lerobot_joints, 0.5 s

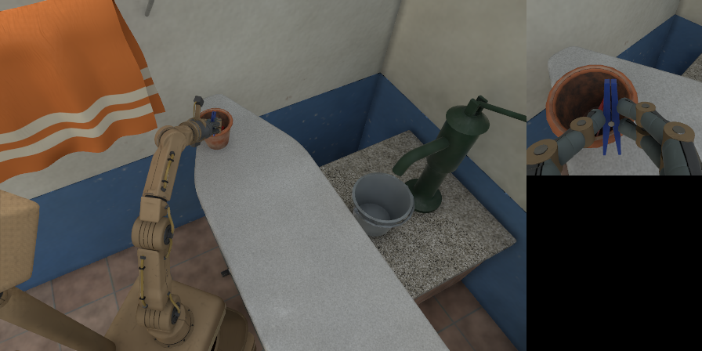R joints -10 23 51 -28 60 84, 554 51 1027, 83 -2 -56, 1 -100 5, 8, tips 0 -14 122, 10 8 123, -10 9 123. Torso joints 225. Camera -82 -350 1791, 54 21 -82, 33 -94 -3
{"j1.pos": -9.9, "j2.pos": 22.9, "j3.pos": 50.6, "j4.pos": -27.8, "j5.pos": 60.3, "j6.pos": 83.8, "grip.pos": 8, "thumb_x.pos": 0.0, "thumb_y.pos": -14.0, "thumb_z.pos": 121.9, "index_x.pos": 9.7, "index_y.pos": 8.4, "index_z.pos": 122.8, "middle_x.pos": -9.7, "middle_y.pos": 8.8, "middle_z.pos": 122.9, "t1.pos": 225.2}

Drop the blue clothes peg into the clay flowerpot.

{"j1.pos": -14.8, "j2.pos": 31.4, "j3.pos": 51.5, "j4.pos": -37.6, "j5.pos": 47.0, "j6.pos": 106.8, "grip.pos": 0, "thumb_x.pos": 0.0, "thumb_y.pos": -0.5, "thumb_z.pos": 116.3, "index_x.pos": 9.7, "index_y.pos": -1.4, "index_z.pos": 118.9, "middle_x.pos": -9.7, "middle_y.pos": -2.1, "middle_z.pos": 118.1, "t1.pos": 225.2}
